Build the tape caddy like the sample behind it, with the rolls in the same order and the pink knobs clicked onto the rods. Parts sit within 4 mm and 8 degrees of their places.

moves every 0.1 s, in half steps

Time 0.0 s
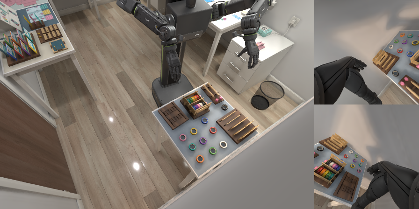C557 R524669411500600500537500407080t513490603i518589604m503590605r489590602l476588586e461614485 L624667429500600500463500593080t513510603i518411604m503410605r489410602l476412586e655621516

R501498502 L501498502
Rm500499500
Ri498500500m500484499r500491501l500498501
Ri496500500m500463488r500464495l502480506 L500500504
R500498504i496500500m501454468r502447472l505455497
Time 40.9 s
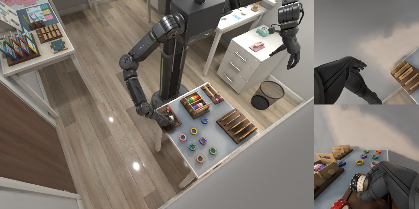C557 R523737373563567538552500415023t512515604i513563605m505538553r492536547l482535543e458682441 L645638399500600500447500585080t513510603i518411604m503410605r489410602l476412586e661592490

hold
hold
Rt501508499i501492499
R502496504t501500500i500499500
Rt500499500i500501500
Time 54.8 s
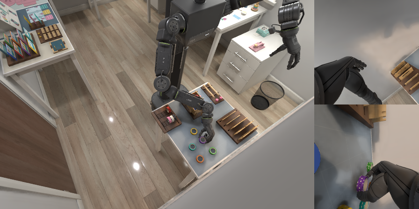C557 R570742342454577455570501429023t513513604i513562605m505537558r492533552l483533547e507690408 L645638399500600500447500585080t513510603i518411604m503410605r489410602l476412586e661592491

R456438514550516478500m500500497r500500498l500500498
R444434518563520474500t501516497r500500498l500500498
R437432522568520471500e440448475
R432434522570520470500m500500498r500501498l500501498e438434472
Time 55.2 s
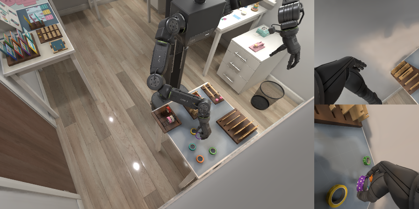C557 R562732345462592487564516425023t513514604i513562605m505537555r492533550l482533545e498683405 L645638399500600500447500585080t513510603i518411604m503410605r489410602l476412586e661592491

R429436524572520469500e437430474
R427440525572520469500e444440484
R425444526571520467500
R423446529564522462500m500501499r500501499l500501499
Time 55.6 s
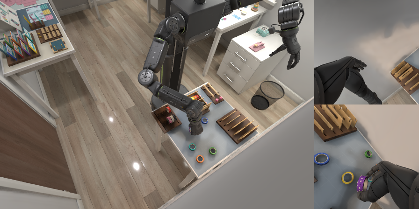C557 R551723350480594528560535428023t513514604i513562605m505537554r492534548l482534544e487673402 L645638399500600500447500585080t513510603i518411604m503410605r489410602l476412586e661592491

R419450531554522456500
R412454535538524444500
R407458538525526435500
R404464541515528429500t502516497r499501499
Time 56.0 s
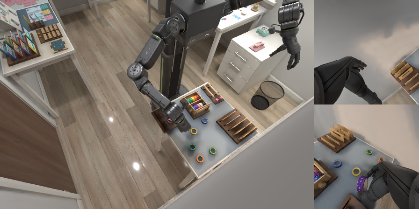C557 R538715356512585552562535429024t513514604i513562605m505538553r492535548l482535543e471668409 L645638399500600500447500585080t513510603i518411604m503410605r489410602l476412586e661592491

R406472540509530427500
R410488540508530428500
R413504537507530431500
R414538534507530435500
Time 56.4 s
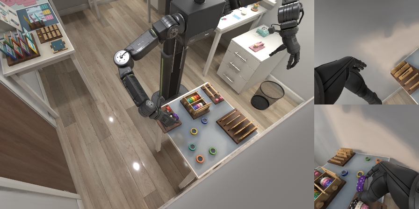C557 R524712363553568551560513421024t513514604i513562605m505538553r491536547l482535543e455661423 L645638399500600500447500585080t513510603i518411604m503410605r489410602l476412586e661592491

R416570533506528443500
R435594527505520459500
R459600521
R484584513
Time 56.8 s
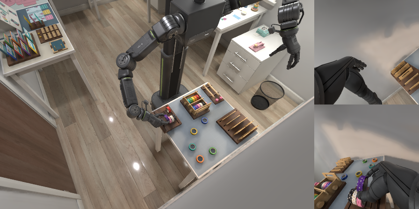C557 R513724367575549544551500414024t513514604i513562605m505538553r491536547l482535543e456677435 L645638399500600500447500585080t513510603i518411604m503410605r489410602l476412586e661592490

R495562507
R500534504
hold
hold
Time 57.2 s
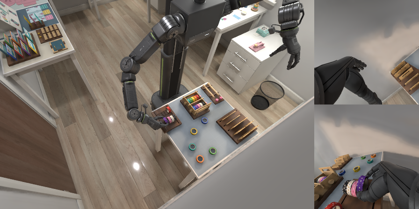C557 R513732368575548544551500414024t513514604i513562605m505538553r491536547l482535543e460682435 L645638399500600500447500585080t513510603i518411604m503410605r489410602l476412586e661592490

hold
hold
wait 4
R505506504498500501500
R510512506498502501500
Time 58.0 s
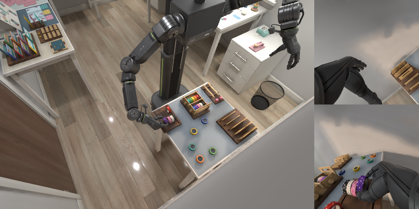C557 R513733368575549544551500414024t513514604i513562605m505538553r491536547l482535543e460682435 L645638399500600500447500585080t513510603i518411604m503410605r489410602l476412586e661592490

R512516505
R507514505
R501508502
R496504500497500504500
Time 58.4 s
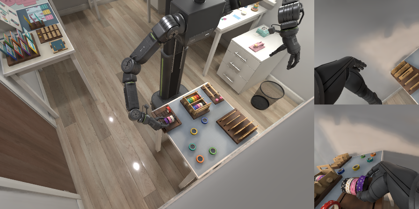C557 R514735368575549543550500413024t513514604i513562605m505538553r491536547l482535543e462684435 L645638399500600500447500585080t513510603i518411604m503410605r489410602l476412586e661592490

R498502501493500513500
R503502505486500525500
R509502509482500530500e468464508
R512500510482500530500
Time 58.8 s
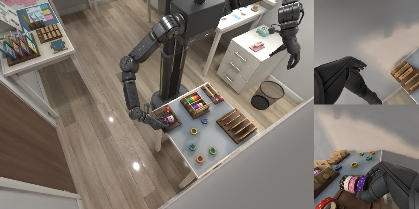C557 R514737368569560540550500413024t513514604i513562605m505538553r491536547l482535543e459681436 L645638399500600500447500585080t513510603i518411604m503410605r489410602l476412586e661592490

R508500507486500521500
hold
hold
hold
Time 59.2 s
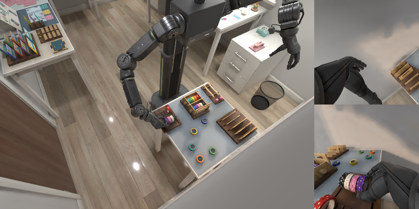C557 R515737368564568536550500413024t513514604i513562605m505538553r491536547l482535543e456677436 L645638399500600500447500585080t513510603i518411604m503410605r489410602l476412586e661592490

hold
Rt500508499i500492499
Rt501500500i500499500
R501496502t500499500i500501500
R501492502t500499500i501501500
